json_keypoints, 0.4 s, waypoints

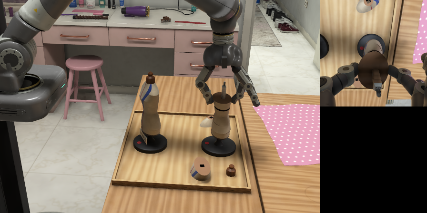R 698 2 190, 7 0 -100, 100 4 7, 49, tips 0 -37 176, 30 99 175, 0 35 178, -30 99 175. Camera 615 -1106 722, -9 88 -46, 99 10 1
{"arm": {"points": [689.6, 1.1, 309.7, 663.3, 0.3, 187.6, 732.6, 3.0, 192.4], "thumb": [0.0, -37.5, 175.7], "index": [30.3, 98.7, 175.3], "middle": [0.0, 35.3, 177.6], "ring": [-30.3, 98.8, 175.2]}}

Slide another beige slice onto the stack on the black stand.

{"arm": {"points": [689.4, 1.2, 303.7, 663.0, 0.7, 181.5, 732.9, 2.6, 186.5], "thumb": [0.0, -38.7, 175.8], "index": [30.3, 98.6, 175.4], "middle": [0.0, 36.3, 177.5], "ring": [-30.3, 98.7, 175.3]}}
